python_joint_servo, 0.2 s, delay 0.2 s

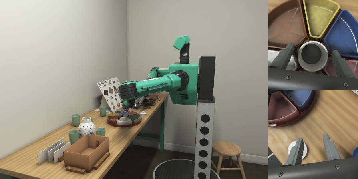R joints 85 41 -101 137 -133 58 54, 437 -33 96, 37 48 -80, 80 -60 0, 40. L joints 87 55 -105 135 -132 73 81, 490 202 65, 46 -5 -88, -11 -99 0, 78. Torso joints 583. Base. Camera -59 1612 559, 30 -93 -20, -95 -31 -1
right.servo_j([1.479, 0.724, -1.758, 2.391, -2.319, 1.020, 0.942])
right.gripper.move(0.040)
left.servo_j([1.518, 0.964, -1.829, 2.349, -2.299, 1.275, 1.417])
left.gripper.move(0.078)
torso.move(0.583)
base.move(0.000, 0.000, 0.000)

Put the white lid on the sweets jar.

right.servo_j([1.406, 0.656, -1.768, 2.414, -2.426, 1.082, 1.019])
left.servo_j([1.586, 1.028, -1.772, 2.376, -2.196, 1.305, 1.362])
